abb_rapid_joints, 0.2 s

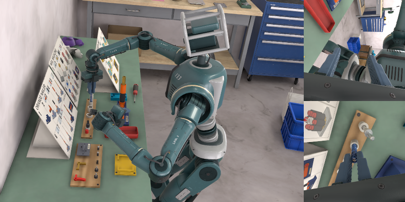R joints 98 33 -113 70 -77 75 -102, 572 -240 906, 0 0 -100, -71 -71 0, 12. L joints 28 57 -21 111 -48 87 5, 336 173 1028, -32 -87 -37, -39 -23 89, 55. Torso joints 382. Base. Camera 168 1683 1961, 3 -87 -48, -99 -9 11
T_ROB_R: MoveAbsJ [97.9,33.3,-112.8,69.7,-77.0,75.3,-101.5], vmax, fine, tool0;
T_ROB_R: g_MoveTo 12.1;
T_ROB_L: MoveAbsJ [28.1,57.4,-21.4,111.2,-47.7,87.3,5.0], vmax, fine, tool0;
T_ROB_L: g_MoveTo 55.2;
Set_torso [381.9];
Set_base [0.0,0.0,0.0];

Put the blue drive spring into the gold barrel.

T_ROB_R: MoveAbsJ [101.9,34.3,-111.9,71.4,-75.5,79.2,-101.0], vmax, fine, tool0;
T_ROB_R: g_MoveTo 8.5;
T_ROB_L: MoveAbsJ [28.1,57.5,-21.4,111.2,-47.7,87.3,5.0], vmax, fine, tool0;
